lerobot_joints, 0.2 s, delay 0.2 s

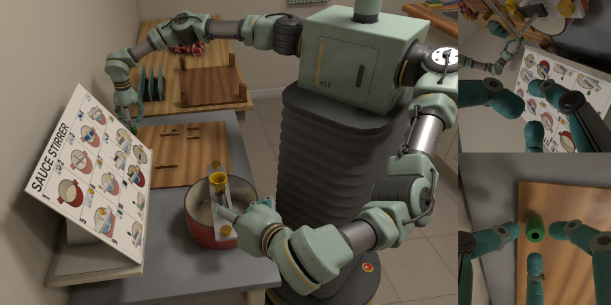R joints 91 76 -122 52 -92 78 18, 370 -716 71, 0 0 -100, -37 93 0, 35, tips 0 -26 146, 22 12 146, -22 13 147. L joints 67 13 -32 49 145 -126 -47, 587 32 256, -28 -84 -47, 39 35 -85, 10, tips 0 0 147, 16 -10 108, -16 -10 108. Torso joints 402. Base. Camera 926 350 788, -57 -54 -62, -67 74 -3
{"right_j1.pos": 91.1, "right_j2.pos": 76.3, "right_j3.pos": -122.0, "right_j4.pos": 52.1, "right_j5.pos": -91.5, "right_j6.pos": 77.9, "right_j7.pos": 17.8, "right_grip.pos": 25, "right_thumb_x.pos": 0.0, "right_thumb_y.pos": -25.7, "right_thumb_z.pos": 146.3, "right_index_x.pos": 21.9, "right_index_y.pos": 12.5, "right_index_z.pos": 146.5, "right_middle_x.pos": -22.0, "right_middle_y.pos": 12.9, "right_middle_z.pos": 146.5, "left_j1.pos": 66.9, "left_j2.pos": 13.2, "left_j3.pos": -32.3, "left_j4.pos": 49.0, "left_j5.pos": 145.1, "left_j6.pos": -126.2, "left_j7.pos": -46.7, "left_grip.pos": 7, "left_thumb_x.pos": 0.0, "left_thumb_y.pos": 0.4, "left_thumb_z.pos": 146.8, "left_index_x.pos": 16.2, "left_index_y.pos": -9.6, "left_index_z.pos": 108.5, "left_middle_x.pos": -16.3, "left_middle_y.pos": -9.8, "left_middle_z.pos": 108.4, "t1.pos": 402.4, "forward.pos": 0.0, "left.pos": 0.0, "turn_left.pos": 0.0}

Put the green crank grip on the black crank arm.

{"right_j1.pos": 88.4, "right_j2.pos": 75.5, "right_j3.pos": -121.5, "right_j4.pos": 50.9, "right_j5.pos": -89.2, "right_j6.pos": 76.0, "right_j7.pos": 17.5, "right_grip.pos": 25, "right_thumb_x.pos": 0.0, "right_thumb_y.pos": -25.7, "right_thumb_z.pos": 146.3, "right_index_x.pos": 21.8, "right_index_y.pos": 12.5, "right_index_z.pos": 146.6, "right_middle_x.pos": -22.3, "right_middle_y.pos": 13.0, "right_middle_z.pos": 146.6, "left_j1.pos": 66.9, "left_j2.pos": 13.2, "left_j3.pos": -32.3, "left_j4.pos": 49.0, "left_j5.pos": 145.1, "left_j6.pos": -126.2, "left_j7.pos": -46.7, "left_grip.pos": 7, "left_thumb_x.pos": 0.0, "left_thumb_y.pos": -0.4, "left_thumb_z.pos": 146.3, "left_index_x.pos": 16.1, "left_index_y.pos": -9.6, "left_index_z.pos": 108.1, "left_middle_x.pos": -16.0, "left_middle_y.pos": -9.7, "left_middle_z.pos": 108.3, "t1.pos": 402.4, "forward.pos": -0.1, "left.pos": 0.0, "turn_left.pos": 0.0}
